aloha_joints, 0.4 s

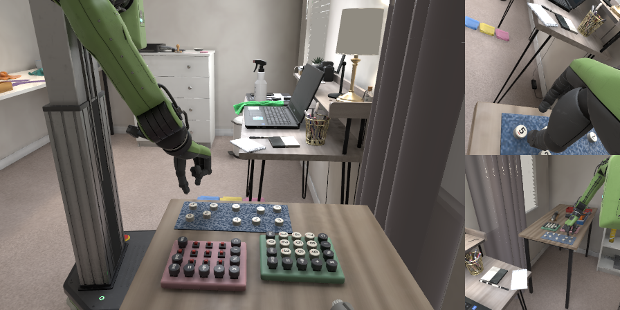R joints -62 95 93 29 47, 291 -421 72, 2 4 -100, 57 82 4, 17, tips 15 24 124, 15 68 125, 6 44 74, -10 40 66. Torso joints 745. Base. Camera 336 -1141 434, 7 93 -37, 100 -7 1
[-1.089, 1.652, 1.620, 0.510, 0.825, 0.17, 0.015, 0.024, 0.124, 0.015, 0.068, 0.125, 0.006, 0.044, 0.074, -0.010, 0.040, 0.066, 0.745, 0.000, 0.000, 0.000]

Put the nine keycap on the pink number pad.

[-1.086, 1.659, 1.607, 0.540, 0.834, 0.17, 0.015, 0.024, 0.124, 0.015, 0.068, 0.125, 0.006, 0.044, 0.075, -0.010, 0.040, 0.067, 0.703, 0.000, 0.000, -0.001]
